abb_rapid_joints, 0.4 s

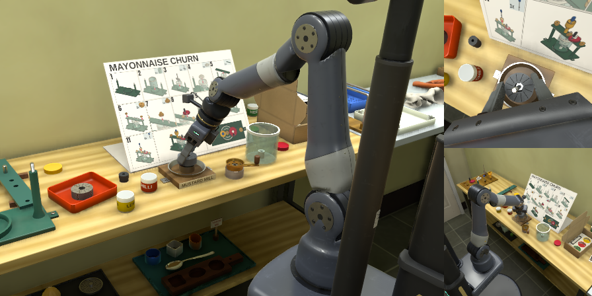R joints 5 21 98 24 39 -47, 533 12 66, 42 21 -88, 44 -90 -1, 52. Torso joints 411. Camera -327 809 625, 61 -67 -42, -72 -69 5
MoveAbsJ [5.4,21.3,98.5,23.8,38.5,-47.4], vmax, fine, tool0;
g_MoveTo 52.5;
Set_torso [410.8];

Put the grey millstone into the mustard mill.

MoveAbsJ [5.2,21.6,98.7,23.1,37.8,-47.1], vmax, fine, tool0;
g_MoveTo 44.3;
